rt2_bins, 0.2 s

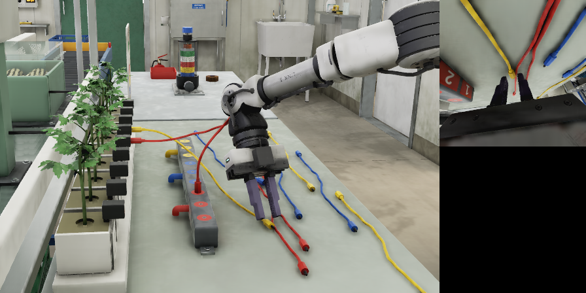R 744 -19 29, -1 58 -82, -100 -1 0, 22. Base. Camera 1168 811 432, -35 -89 -29, -93 36 2

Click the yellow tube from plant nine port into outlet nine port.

0 128 128 124 128 128 128 204 128 128 128
